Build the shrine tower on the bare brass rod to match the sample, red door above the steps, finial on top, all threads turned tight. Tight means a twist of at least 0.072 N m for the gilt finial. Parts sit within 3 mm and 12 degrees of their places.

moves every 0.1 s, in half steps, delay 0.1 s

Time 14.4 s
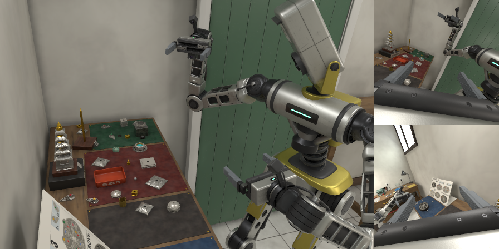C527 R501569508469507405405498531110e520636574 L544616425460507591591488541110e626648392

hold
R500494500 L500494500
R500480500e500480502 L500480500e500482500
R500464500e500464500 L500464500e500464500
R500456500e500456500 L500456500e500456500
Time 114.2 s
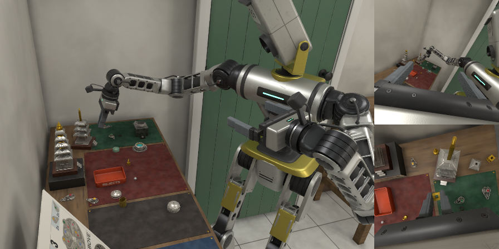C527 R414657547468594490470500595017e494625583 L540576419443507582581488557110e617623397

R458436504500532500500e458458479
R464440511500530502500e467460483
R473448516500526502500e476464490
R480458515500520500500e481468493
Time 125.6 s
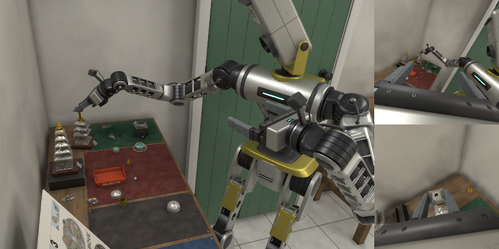C527 R395644551420560504505499600036e499635581 L540576419443507582581488557110e617623397

R500538500
R502534500
R502526500
R500514500
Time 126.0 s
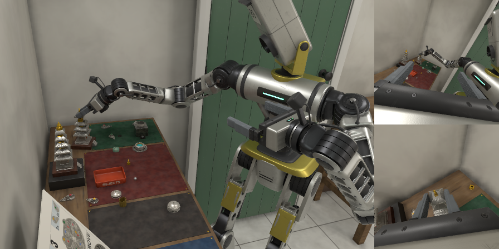C527 R395651551420560504505499600036e501638580 L540576419443507582581488557110e617623397

R500506500
R500502500
hold
hold
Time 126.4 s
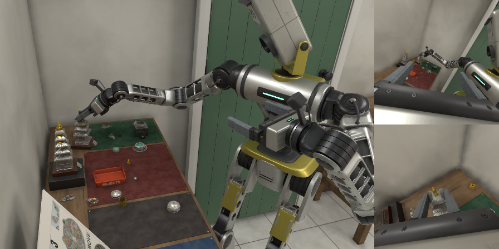C527 R395652551420560504505499600036e502638580 L540576419443507582581488557110e617623397

R500500500500500500517
hold
hold
hold
R506496501
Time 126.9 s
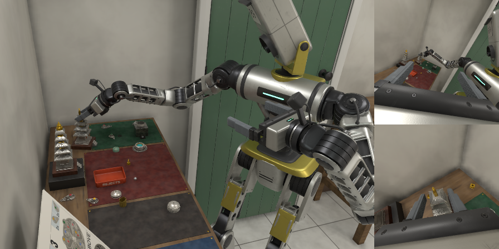C527 R395652551420560504505499600053e502638580 L540576419443507582581488557110e617623397

R516488500
R529480499500500500481
R541472500
R543470501
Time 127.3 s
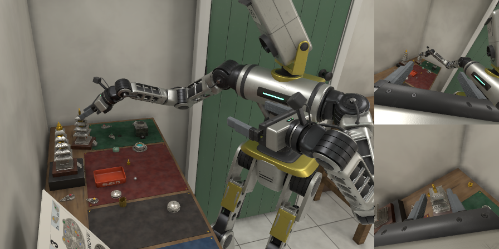C527 R401648551420560504505499600034e505639582 L540576419443507582581488557110e617623397

R535474501
R521484499
hold
hold
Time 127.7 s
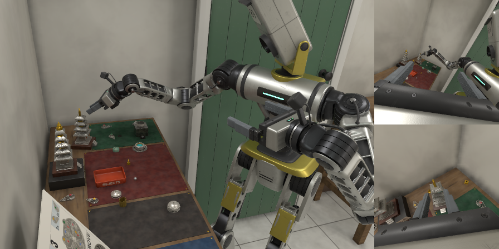C527 R406644551420560504505499600034e507640583 L540576419443507582581488557110e617623397

hold
R500500500
R502502499502498500500
R509508488503492497500
R524518469505480489500
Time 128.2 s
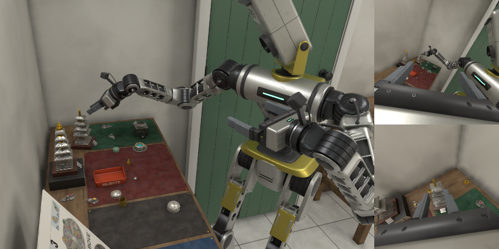C527 R407645550421561503502498600034e508640584 L540576419443507582581488557110e617623397

R544530447508466484500e511504505
R566540428509452480500e520512503
R586544415510438476500e524512504
R605540405510426476500e526512505
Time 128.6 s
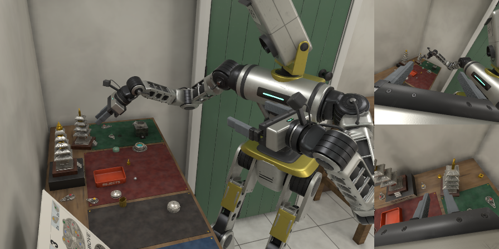C527 R421653536433572482467493594034e512641585 L540576419443507582581488557110e617623397

R622534403507418479500e530512506
R634526406504416485500e531510508
R639516416501416488500e531510508
R634506429498420491500e528508505
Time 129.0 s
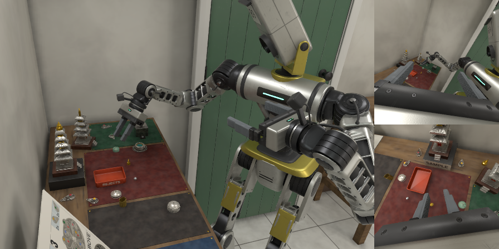C527 R453659514468580450414497550034e518644587 L540576419443507582581488557110e617623397

R620498444493428494500e526506505
R599494459493442496500e521504507
R571494475492460498500e514504503
R540496488496478499500
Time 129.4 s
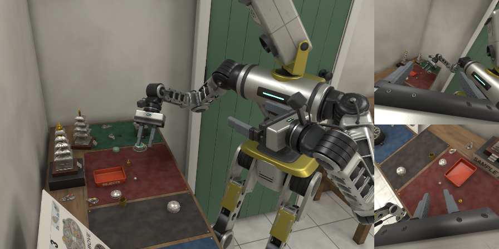C527 R471658506489578439401500517034e523645587 L540576419443507582581488557110e617623397

R514498495498492500500
hold
hold
R500500500
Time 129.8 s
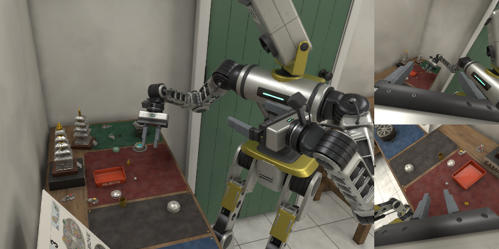C527 R473658506492578438401500513034e523645588 L540576419443507582581488557110e617623397

B500500499
B500500491
B500500477
R500500502 B500500462
L498500501 B500500449
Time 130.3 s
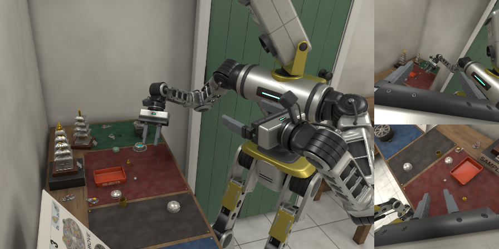C527 R473658514488578438402500520034e528645592 L534576423449507586585488552110e610623396

B500500439
R500500502 L500500502 B500500433
L500500502 B500500430
B500500431
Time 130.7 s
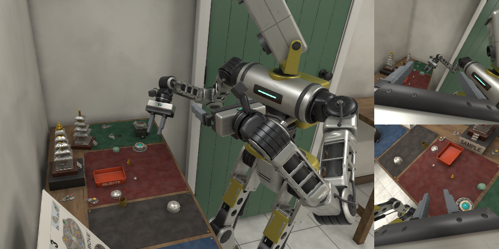C527 R476658538476578442408500539034e546645603 L517576437467507594593488534110e586623395

B500500436
B500500444
B500500455
R500500498 B500500468
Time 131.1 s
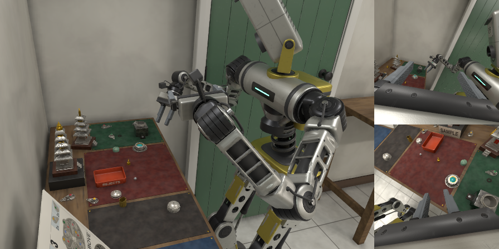C527 R483658558466578447416500554034e563645610 L506576451484507598598488517110e566623398

L500500498 B500500483
R499500498 B504500495
R499500498 L501500496 B515500500
B530500501
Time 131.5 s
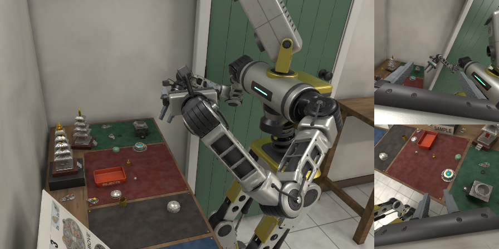C527 R482658560464578448418500557034e564645610 L502576453487507599598489514110e560623398

B544500501
L496502499 B553500500
B555500500
B552500500
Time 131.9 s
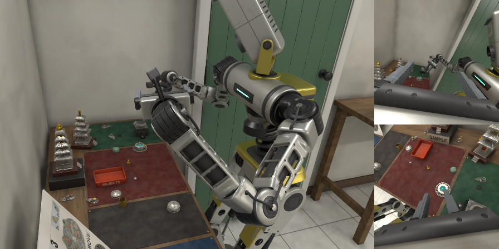C527 R462658552464578448418500557034e543645602 L482576444487507599598488514110e541623389

B544500500
B532500500
B516500500
B503500506
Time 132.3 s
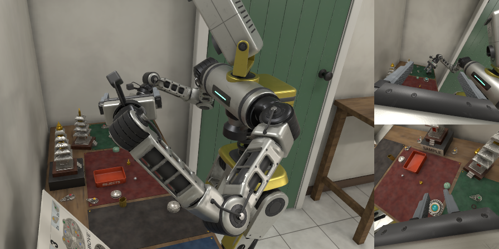C527 R447658546465578448418500557034e529645596 L467577438487507599598488514110e527623384

B498500520
B499500538
R499500496500498500500 B500500552
L499502496 B500500558
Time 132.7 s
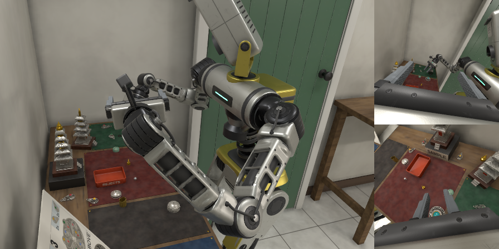C527 R444658534470578444412500547034e520645593 L475576430477507597596488524110e539623381

R500500500 L502500499 B500500555
B501500544
B501500527
L498500501
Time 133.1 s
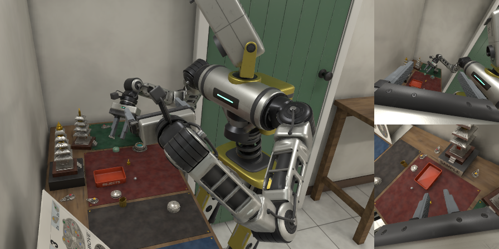C527 R439658518478578441406500535034e506645587 L485576419463507593592488537110e555623380

R501500502
hold
hold
L500500500
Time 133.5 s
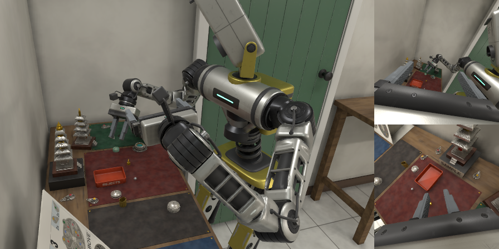C527 R440658519478578441406500535034e507645587 L484576419464507593592488537110e555623380

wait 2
R494484507500506500500
R486466515500512500500
R475446527500522500500
R466434537500530500500
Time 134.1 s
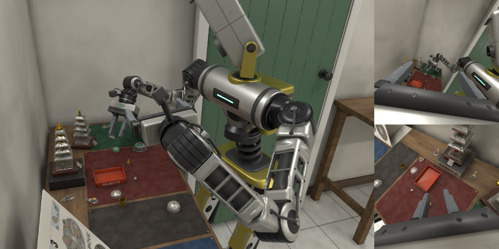C527 R437653521474578443409500541034e504644588 L484576419464507593592488537110e555623380

R460434541500534500500
R458442545500536500500
R457456547500536500500
R459468547500536500500
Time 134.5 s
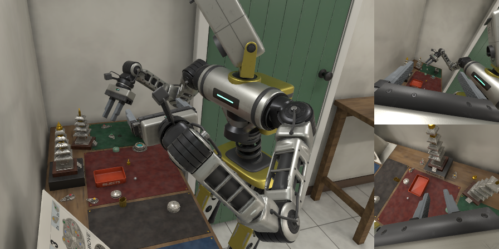C527 R429639531460578451423500563034e498640589 L484576419464507593592488537110e555623380

R459480547500538500500
R459492547500538500500
R459498547502536500500
R461500548502536500500
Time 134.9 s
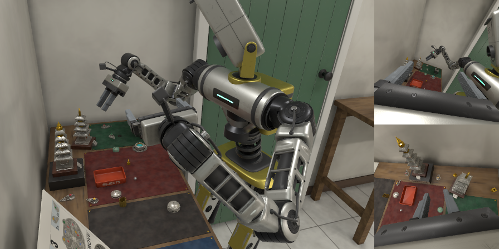C527 R419635541448578464444501583034e495638590 L484576419464507593592488537110e555623380

R461500548500536500500
R461500548500538500500
R461500548502538500500
R463500548500536500500
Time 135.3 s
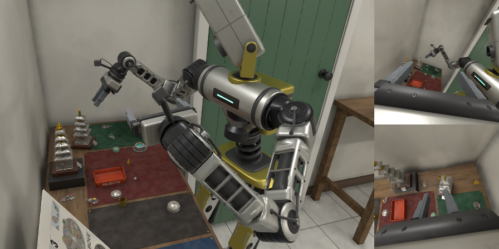C527 R411635552441578480469500595034e493636591 L484576419464507593592488537110e555623380

R463500548500536502500
R463500548502538500500
R463502548502538500500
R462506550500536500500
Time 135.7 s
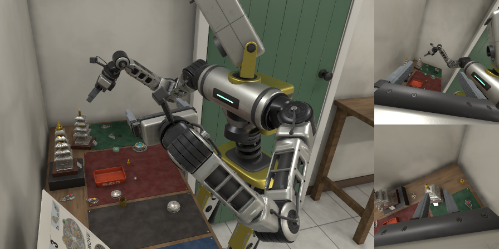C527 R402635563437578498497500600034e489634591 L484576419464507593592488537110e555623380

R465516549500536500500
R465526549500536500500
R465540549500536502500
R465554547501536502500
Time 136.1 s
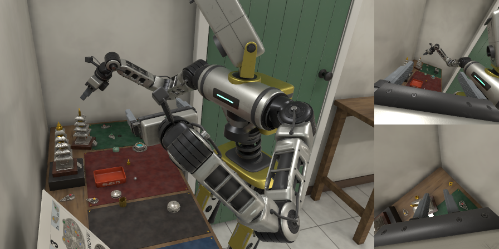C527 R394640574439578515525500597034e485632590 L484576419464507593592488537110e555623380

R468570545502536500500
R468584543500536500500e486496497
R472590538500530500500e487476509
R477586533500524500500e485474509
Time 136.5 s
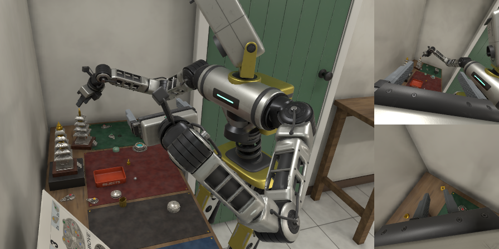C527 R387657583446578531550500587034e482630590 L484576419464507593592488537110e555623380

R486566523500518500500e486478505
R493544513500510500500e489482503
R497524505500504500500e493488502
R500512502498502500500
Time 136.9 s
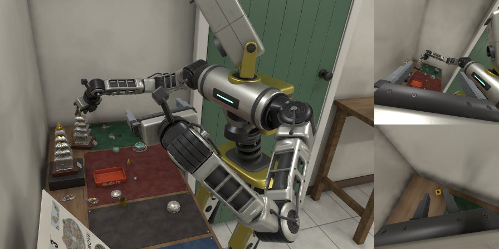C527 R384669588450578538560499580034e480626591 L484576419464507593592488537110e555623380

hold
hold
R500500500
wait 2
R495510505502500500496
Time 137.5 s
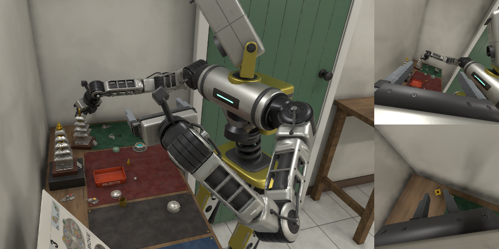C527 R384670588450578538560500580034e480626591 L484576419464507593592488537110e555623380

R487522509
R480536513e486500490
R476544514e480492491
R481546512500500502500e484500490
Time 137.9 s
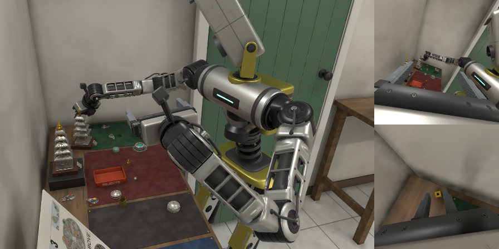C527 R380676591450578538560499580030e476626589 L484576419464507593592488537110e555623380

R490544508
R497534503
R500522500
R500512500
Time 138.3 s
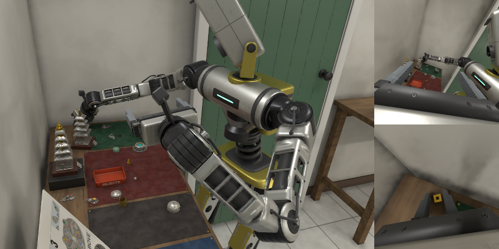C527 R378684592449577538560500580030e475629586 L484576419464507593592488537110e555623380

hold
hold
hold
R500500500500500500479
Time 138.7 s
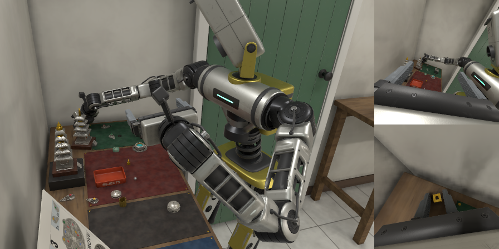C527 R378685592449577538560500580030e475629586 L484576419464507593592488537110e555623380

hold
hold
hold
R500490500
R500474500
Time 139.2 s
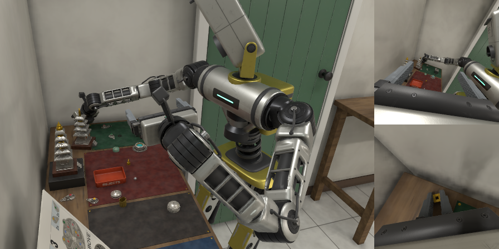C527 R378685592449577538560500580017e475628586 L484576419464507593592488537110e555623380

R503450497500498500500
R506424491500496500500
R514408479500490500500
R522406464500484498500
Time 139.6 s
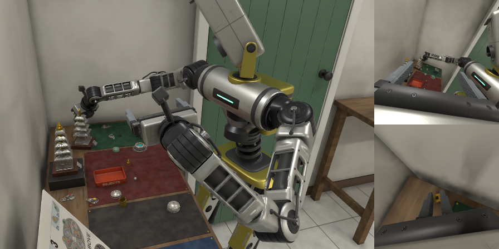C527 R379672591448577537558500581017e477621592 L484576419464507593592488537110e555623380

R528410454500480498500
R534410449500478500500
R537416443500474500500
R541422438500470500500
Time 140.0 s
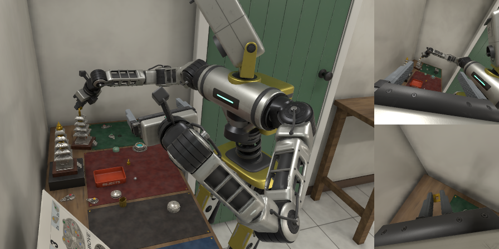C527 R387650578442577527542500591017e483620596 L484576419464507593592488537110e555623380

R545436429500468498500
R550450424500466498500
R551466422498464500500
R550482424498466500500
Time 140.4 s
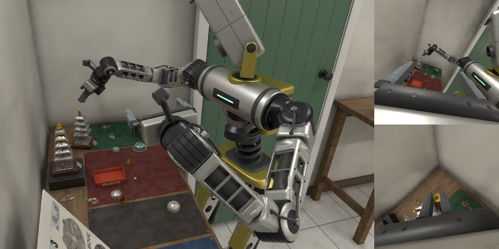C527 R396639564438577514521500598017e486622596 L484576419464507593592488537110e555623380

R541494436500472500500
R528498456500480500500
R517502473499488498500
R507502487499494498500
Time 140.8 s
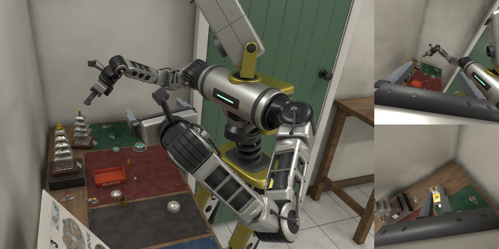C527 R404637552436577501502500600017e488624596 L484576419464507593592488537110e555623380

R501500494
hold
hold
hold
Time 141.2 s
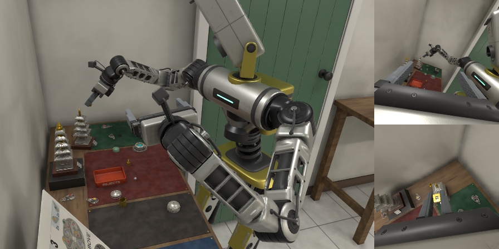C527 R405637551437578500500500600017e488624596 L484576419464507593592488537110e555623380

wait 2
R489502501
R477504502
R461506500502500499500
R453508498503498497500
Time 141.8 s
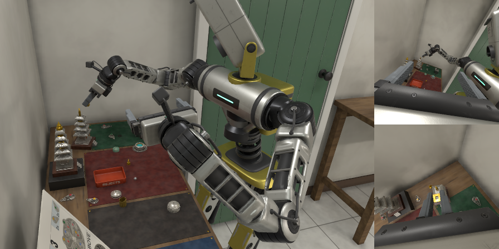C527 R398638551438578501500499600017e484621596 L484576419464507593592488537110e555623380

R461508500
R475508502
R489510501500500500500
R496512499
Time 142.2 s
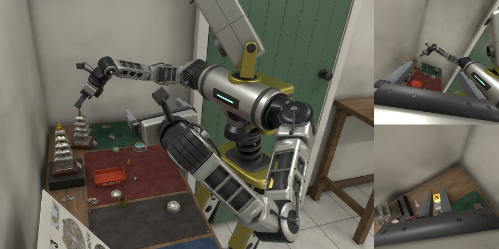C527 R394640551438579501500499600017e481617595 L484576419464507593592488537110e555623380

R500514500
R500516500
R502518500e505498503
R502520500
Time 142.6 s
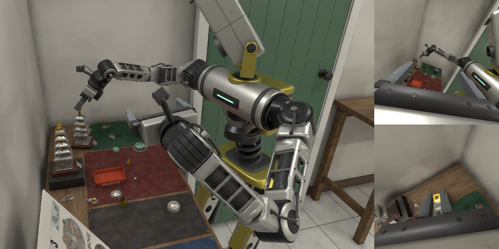C527 R394643551439579501500499600017e481618596 L484576419464507593592488537110e555623380

R500522500
R500524500
R500520500
R500514500
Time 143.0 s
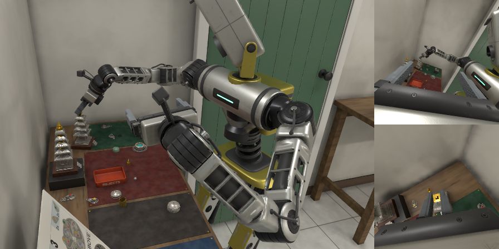C527 R394648551438579501500499600017e482619596 L484576419464507593592488537110e555623380

R500510500
hold
hold
hold
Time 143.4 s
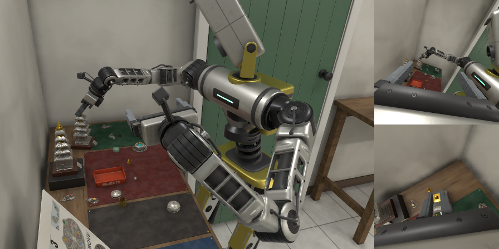C527 R394649551438579501500499600017e483619596 L484576419464507593592488537110e555623380

R500500500500500500517
hold
hold
hold
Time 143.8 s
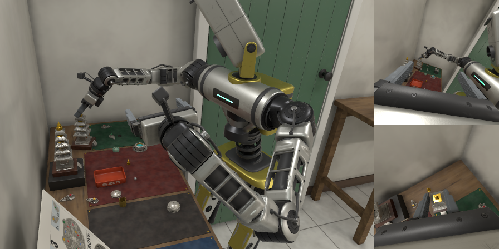C527 R394649551438579501500499600034e483619596 L484576419464507593592488537110e555623380

R508494500
R520486501
R538476504500502500512
R560468509
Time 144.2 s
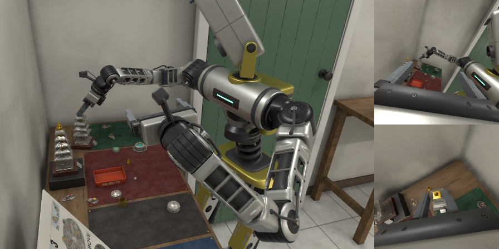C527 R398646552438579501500499600034e486621596 L484576419464507593592488537110e555623380

R572482527500506498500
R573510552500512498500
R569530567500514498500
R568538571499516498500e599534499
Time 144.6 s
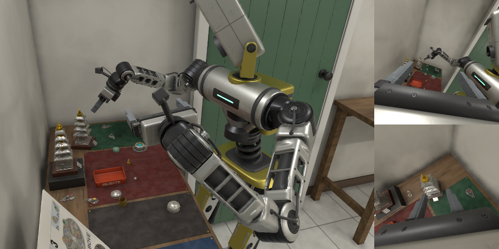C527 R414647561439579505507499600046e502631597 L484576419464507593592488537110e555623380

R566540573499518498500
R566540573500516498500
R566540573500516498500
R566540573499516498500
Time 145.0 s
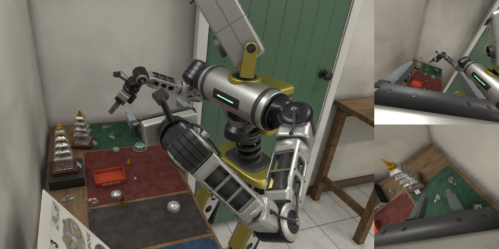C527 R429656578441580512520500598046e525636594 L484576419464507593592488537110e555623380

R564538572499516498500e588516463
R564540572500518498500e578522452
R565540568500516498500e570514454
R562536565499514498500e559516453
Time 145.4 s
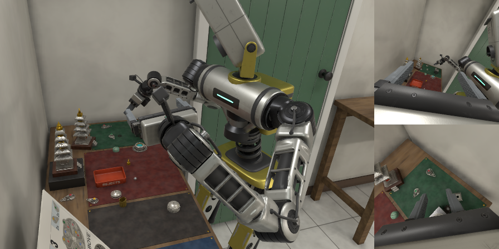C527 R443664593445581519532500595046e543640585 L484576419464507593592488537110e555623380

R550528554499512498500e538520456
R534522538500510498500
R519512521
R510506511
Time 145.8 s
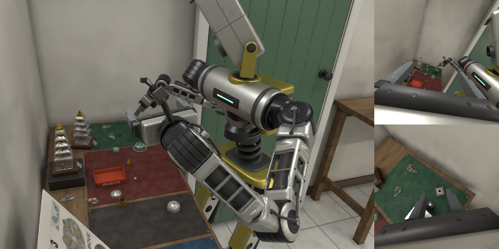C527 R451669602447582522538500592046e550642578 L484576419464507593592488537110e555623380

R503502503500502500500
hold
hold
hold
R493510502499498498496
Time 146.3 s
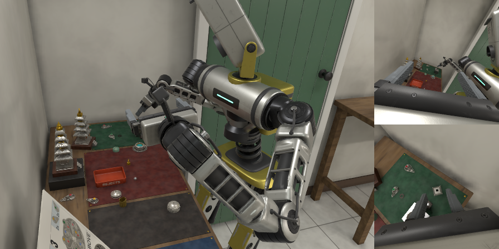C527 R452670603447582523539500592046e550642578 L484576419464507593592488537110e555623380

R486522507
R477536509497496495500
R473544510498494493500
R480548507
